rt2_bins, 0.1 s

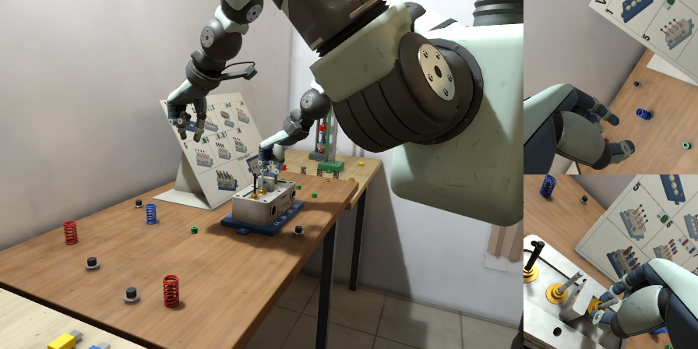R 506 -19 99, -3 9 -100, 97 26 -1, 4, tips 13 26 105, 14 50 106, 6 37 57, -9 35 50. L 510 199 217, -1 0 -100, -98 -22 1, 13, tips 12 -21 104, 13 -57 106, 5 -36 62, -8 -33 55. Base. Camera -137 584 350, 72 -64 -27, -66 -75 3

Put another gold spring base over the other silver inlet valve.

0 128 128 122 128 128 128 255 128 128 128 128 128 128 128 128 128 128 128 128 128 128 128 128 128 128 214 128 128 128 128 128 128 128 128 128 128 128 128 128 128 128
